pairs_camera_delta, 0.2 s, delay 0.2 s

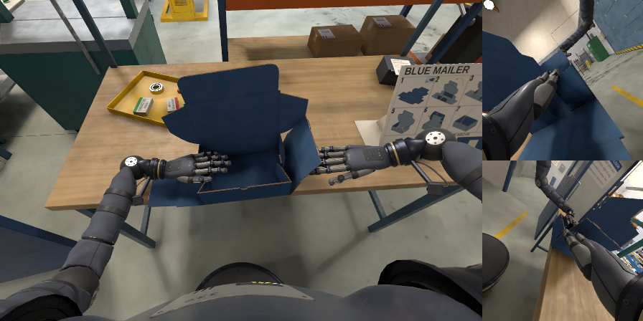R 268 54 592, -30 51 81, -95 -21 -22, 29, tips 56 104 74, 27 144 97, 4 154 102, -17 145 97, -40 123 85. L -102 67 667, 68 39 62, -73 42 54, 27, tips 50 -107 72, 26 -143 97, 4 -153 102, -18 -145 97, -40 -122 86. Base. Head -5 57. Camera 1429, 0 -54 -84

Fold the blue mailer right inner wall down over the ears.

R: position x=-17 y=-13 z=-3 rotation rx=+0.1 ry=+1.0 rz=-4.3 grip=-1 thumb thumb_x=+0 thumb_y=+0 thumb_z=+0 index index_x=+0 index_y=+0 index_z=+0 middle middle_x=+1 middle_y=+2 middle_z=-4 ring ring_x=+0 ring_y=+0 ring_z=+0 little little_x=+0 little_y=+0 little_z=-1 | L: position x=+1 y=+5 z=+8 rotation rx=+0.3 ry=-0.5 rz=+0.3 grip=+4 thumb thumb_x=+0 thumb_y=+4 thumb_z=+7 index index_x=+0 index_y=+0 index_z=+0 middle middle_x=+0 middle_y=+0 middle_z=+0 ring ring_x=+0 ring_y=+0 ring_z=+0 little little_x=+0 little_y=+0 little_z=+0 | base forward=+0 left=+0 turn_left=+0.0
